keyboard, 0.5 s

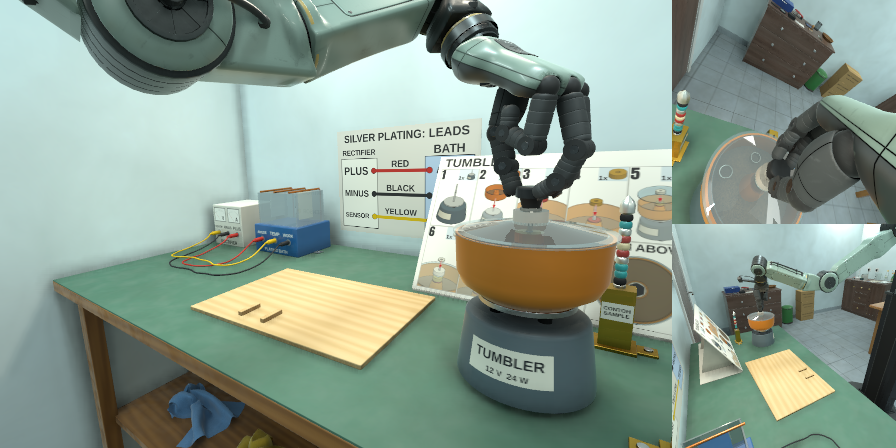R 216 35 405, 0 100 0, 53 0 -85, 20, tips 18 37 148, 31 76 149, 8 76 150, -14 51 68. Camera 272, -1 18 98, 100 4 0

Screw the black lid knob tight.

> s1 e2 x20 thumb -4 -4 2 middle 0 -1 -1
